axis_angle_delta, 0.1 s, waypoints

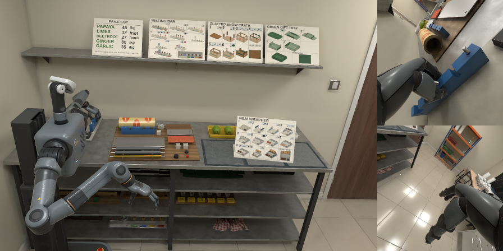R 490 -302 187, 0 -1 -100, 100 -1 0, 96, tips 17 -13 122, 29 106 123, 6 107 125, -18 107 121. L -12 853 65, 1 23 -97, -100 2 0, 18, tips 17 -29 124, 25 -63 125, 6 -63 124, -14 -63 121. Base. Camera 604 -1411 1131, 6 90 -43, 100 -4 6

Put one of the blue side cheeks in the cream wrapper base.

right position: 0.0 -0.1 0.0; rotation: 0.01 0.12 0.99 0.5; thumb: 0.0 0.0 0.0; ring: 0.0 0.0 0.0
left gripper: 0.5; thumb: -0.1 0.1 0.0; index: 0.0 0.0 0.0; middle: 0.0 0.0 0.0
base: 0.0 0.0 0.0
